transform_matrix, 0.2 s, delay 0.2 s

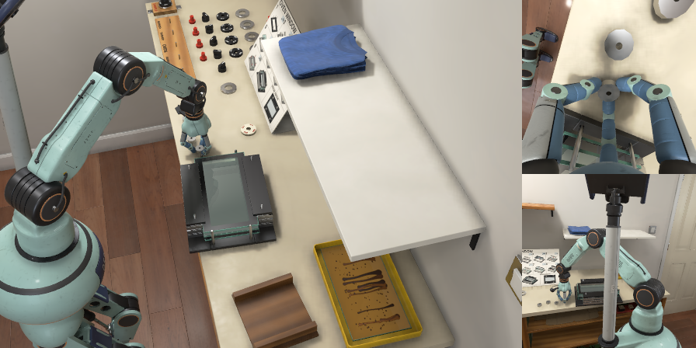R 420 364 16, 1 0 -100, 100 -1 1, 22, tips 0 -19 146, 16 9 146, -17 9 146. Base. Camera 318 -1151 1491, 14 67 -73, 97 -23 -3
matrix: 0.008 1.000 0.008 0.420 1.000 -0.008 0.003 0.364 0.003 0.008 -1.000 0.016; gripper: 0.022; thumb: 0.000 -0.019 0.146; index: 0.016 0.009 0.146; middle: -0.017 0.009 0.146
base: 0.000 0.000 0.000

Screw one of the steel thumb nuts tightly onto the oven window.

matrix: 0.008 1.000 0.008 0.420 1.000 -0.008 0.003 0.364 0.003 0.008 -1.000 0.024; gripper: 0.007; thumb: 0.000 0.000 0.135; index: -0.009 -0.005 0.129; middle: 0.009 -0.005 0.129
